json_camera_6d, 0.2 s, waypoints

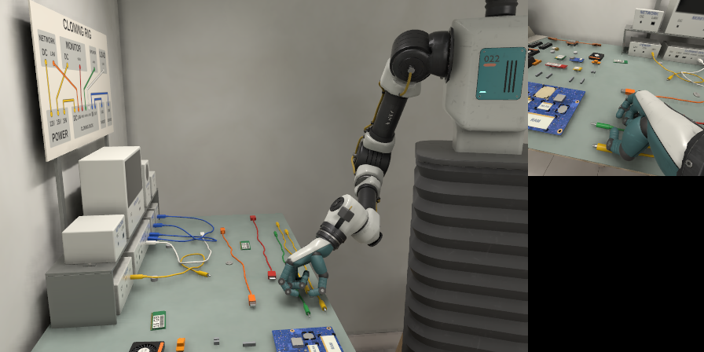R 87 267 915, -2 95 -33, -100 0 4, 9, tips 17 30 107, 17 65 108, 6 44 74, -10 40 66, -22 39 59. Base. Camera 470, 0 -98 -21
{"arm": {"position": [0.087, 0.267, 0.915], "rotation": [-0.033, -0.326, -0.945, -0.999, -0.005, 0.036], "gripper": 0.009, "thumb": [0.017, 0.030, 0.107], "index": [0.017, 0.065, 0.108], "middle": [0.006, 0.044, 0.074], "ring": [-0.010, 0.040, 0.066], "little": [-0.022, 0.039, 0.059]}, "base": [0.000, 0.000, 0.000]}

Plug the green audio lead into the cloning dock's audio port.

{"arm": {"position": [0.087, 0.271, 0.907], "rotation": [-0.033, -0.264, -0.964, -0.999, -0.006, 0.036], "gripper": 0.010, "thumb": [0.016, 0.029, 0.107], "index": [0.017, 0.065, 0.109], "middle": [0.006, 0.044, 0.074], "ring": [-0.010, 0.040, 0.066], "little": [-0.022, 0.040, 0.059]}, "base": [0.000, 0.000, 0.000]}
